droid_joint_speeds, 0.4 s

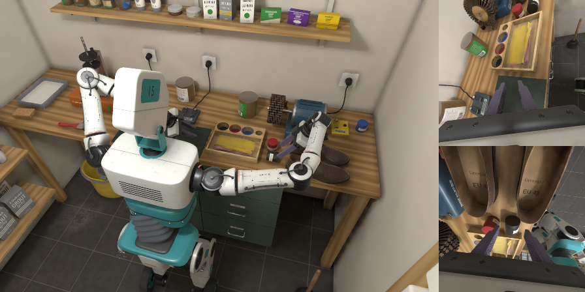R joints 110 76 -105 71 -54 98 -92, 435 -447 84, 0 54 -84, -100 0 0, 70. L joints 139 23 -120 133 74 -43 45, 409 -10 114, 53 -37 -76, -84 -33 -42, 33. Torso joints 321. Base. Camera -596 -485 1149, 66 22 -72, 30 -96 -3

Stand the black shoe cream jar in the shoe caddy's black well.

[-0.15, 0.02, -0.03, 0.12, 0.01, -0.19, -0.04, 0.48, 0.00, 0.00, 0.00, 0.00, 0.00, 0.00, 0.00, 0.74, 0.000, 0.000, 0.000, 0.000]
